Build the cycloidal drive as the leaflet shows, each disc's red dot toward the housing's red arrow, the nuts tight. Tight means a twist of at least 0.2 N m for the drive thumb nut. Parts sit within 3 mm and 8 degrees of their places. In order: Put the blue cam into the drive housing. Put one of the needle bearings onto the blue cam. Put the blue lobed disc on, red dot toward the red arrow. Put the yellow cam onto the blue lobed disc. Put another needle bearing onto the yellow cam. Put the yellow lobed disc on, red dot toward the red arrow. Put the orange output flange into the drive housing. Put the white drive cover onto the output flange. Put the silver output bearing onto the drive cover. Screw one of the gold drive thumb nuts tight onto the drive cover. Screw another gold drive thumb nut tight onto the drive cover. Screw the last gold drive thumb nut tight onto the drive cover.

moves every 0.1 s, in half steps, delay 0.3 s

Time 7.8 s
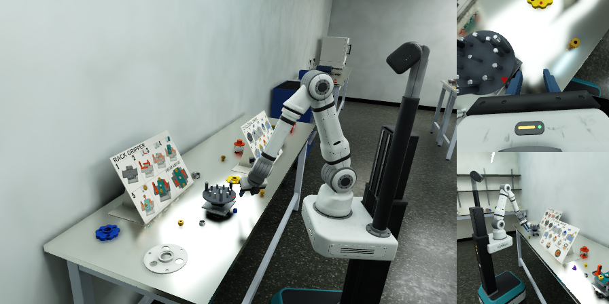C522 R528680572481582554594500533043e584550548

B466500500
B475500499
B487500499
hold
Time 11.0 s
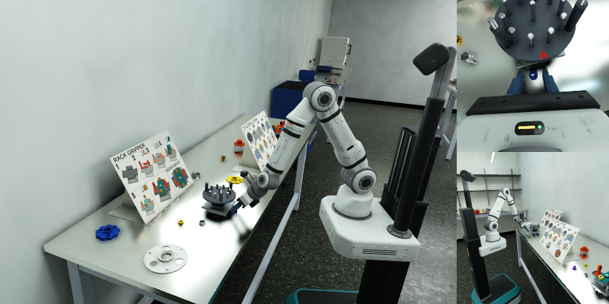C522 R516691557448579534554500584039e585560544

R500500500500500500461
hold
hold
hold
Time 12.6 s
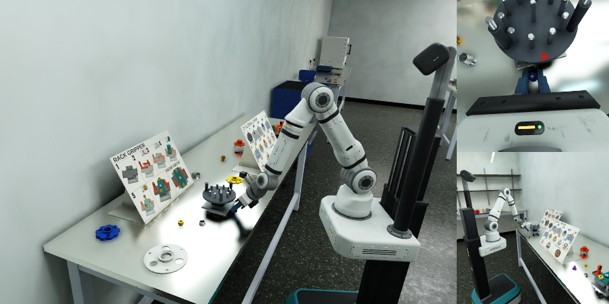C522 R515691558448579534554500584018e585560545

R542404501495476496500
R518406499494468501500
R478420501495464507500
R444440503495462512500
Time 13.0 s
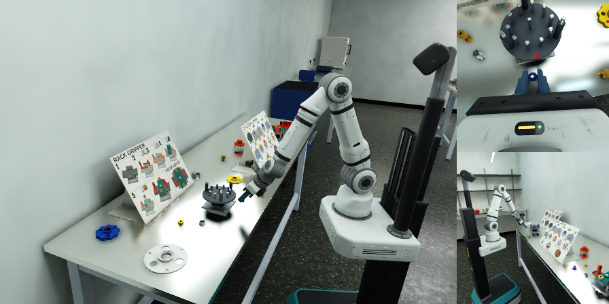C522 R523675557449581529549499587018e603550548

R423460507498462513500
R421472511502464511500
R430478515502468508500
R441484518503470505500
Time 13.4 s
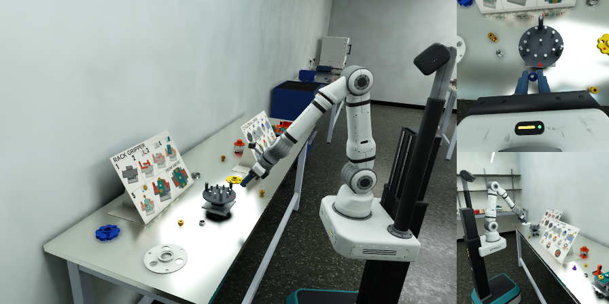C522 R520659557440579512525505597018e619545553

R447488528504466502500
R451496540506462499500
R464516546507462496500
R476534546506468494500
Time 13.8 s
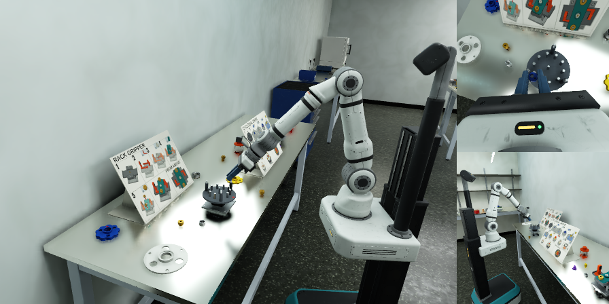C522 R505655560435576497500504600018e612547557

R487542533504478495500
R494546522502488496500
R499538510502494499500
R502526503
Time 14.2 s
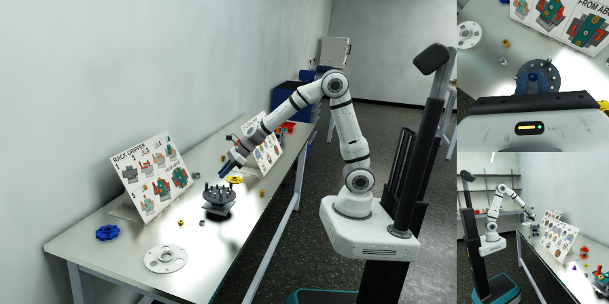C522 R497657569439577483474501597018e602551563

R502514499
hold
R500500500
hold
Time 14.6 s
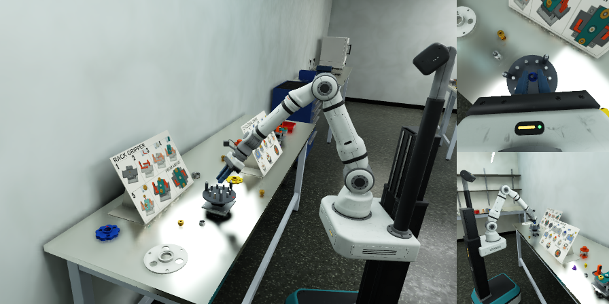C522 R497665572441578480468500595018e596554566

R500500500
R501508497
R499516494
R500518496
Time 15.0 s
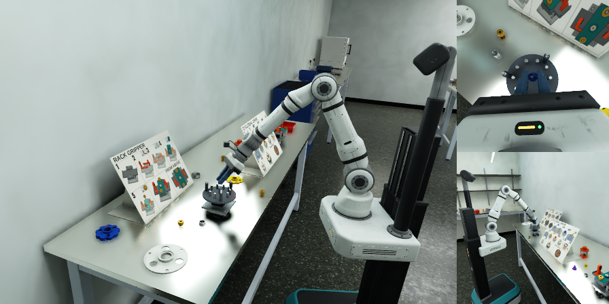C522 R497666572441578480468500595018e595554566

R499518498
R500520500
R500520500
hold
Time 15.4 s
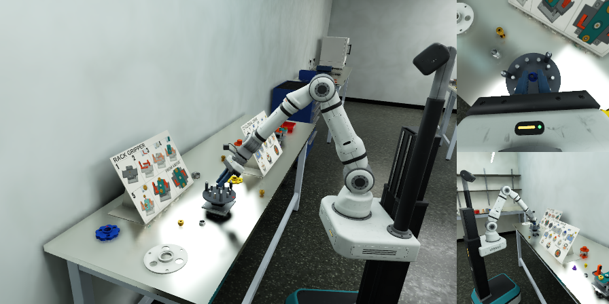C522 R497669571441578480468500595018e593555566

hold
hold
R500500500
R500502500
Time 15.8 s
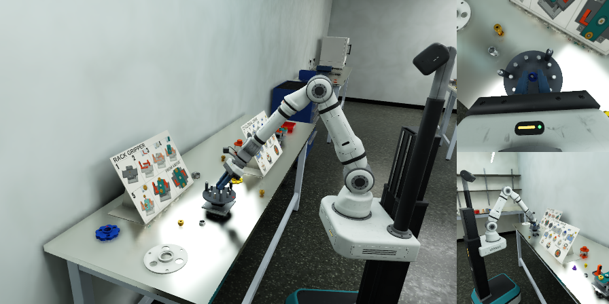C522 R496672571441578480468500595018e591557567

R502508499
R502516499
R500520500
R500522500
R500520500
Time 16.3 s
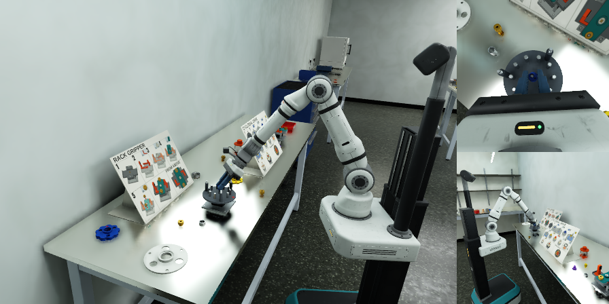C522 R497673571441578480468500595018e591557567

R502518499
R502512499
hold
R501506502501500497500
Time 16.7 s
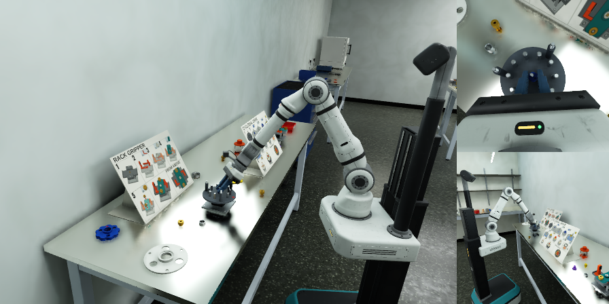C522 R496677571441578480468500595018e588559568

hold
hold
R501502502
R501498502500500500514
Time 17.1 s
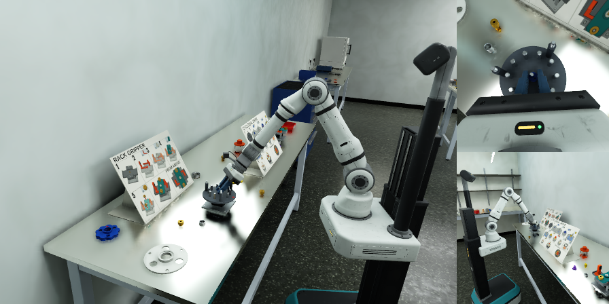C522 R496678571441578480468500595018e587559568

hold
hold
hold
hold
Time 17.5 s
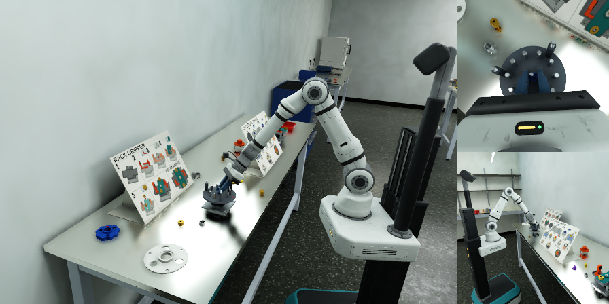C522 R497678571441578480468500595018e587559568

hold
R500490500
R499478498
R499454498
R494434494500504500500
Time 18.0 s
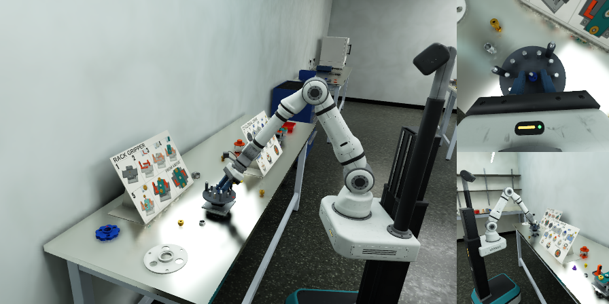C522 R497678571441578480468500595032e588559568

R486422483500512504500
R476422467500520507503
R473436453499528510500
R473454449497532511506
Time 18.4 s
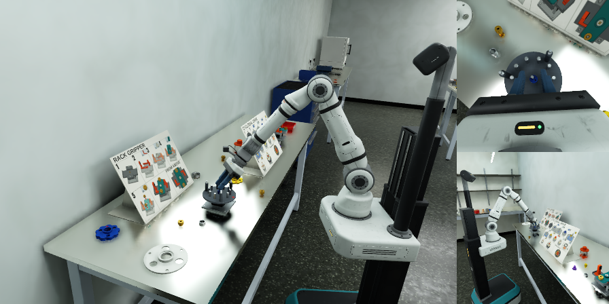C522 R496669570441578481469500595032e593555566

R482474457498526508500
R493486472498518504500
R498490480498514504500
R499492482499512503500
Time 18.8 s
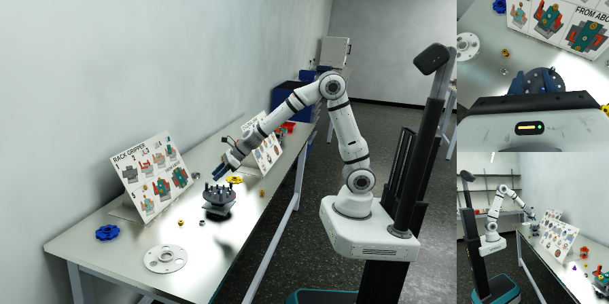C522 R491656562433574492488500599038e600551559

R503496477498514501503
R510496469497520499500
R516496460498528497503
R522502450496532493500
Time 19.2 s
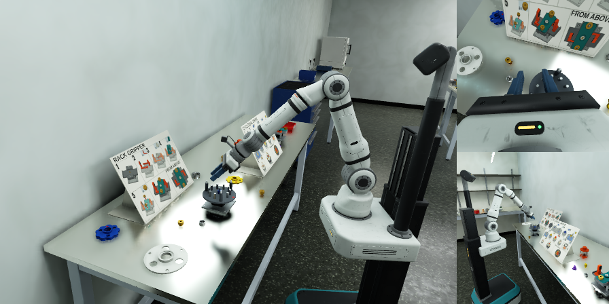C522 R490654557431572499499500600038e601551555

R521516444495536491503
R509534439497536490500
R492556438498534489503
R470576441499530491500
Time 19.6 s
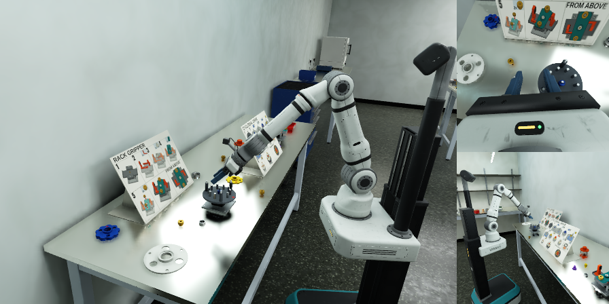C522 R493653549433574511518502598044e603550550

R460584447501524495500
R463582457501518497500
R476568467500512500500
R488546484500506500500
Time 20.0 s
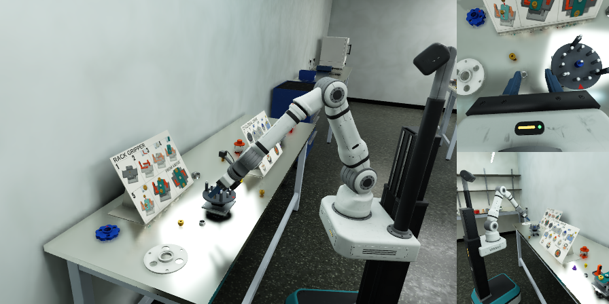C522 R491664536443578525542501591050e592557540

R496526493500502500500
hold
R500502500
hold
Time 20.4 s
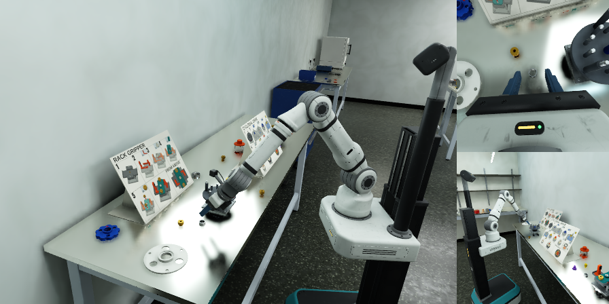C522 R485679529448579532551500586050e579567533

hold
R495510503
R488520507500500500497
R481534511
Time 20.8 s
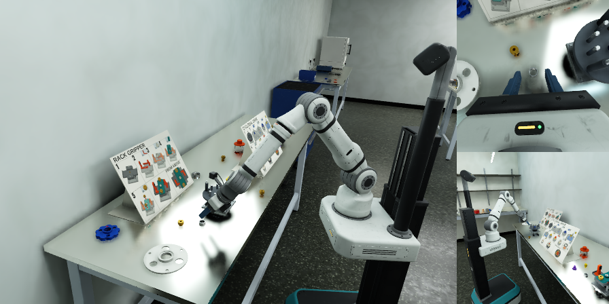C522 R485680529448579532551500586050e578568532

R479540512
R484538509
R493532504
R498524501
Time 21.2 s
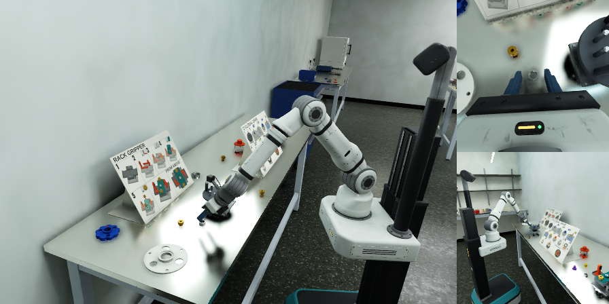C522 R482685531448579532552500586047e575571532

R500516500
R500510500
hold
hold
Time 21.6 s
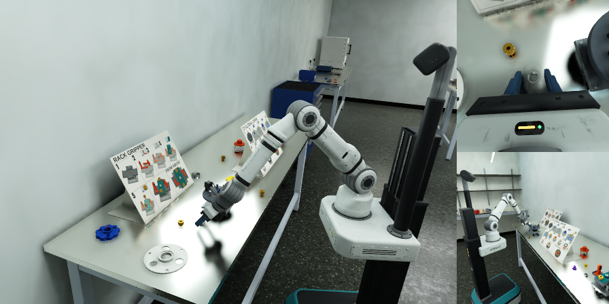C522 R481692532448579532552500586047e570575532

R500498500501500502460
R500498500501500502460
R502500499500500500460
R500500500500500500460
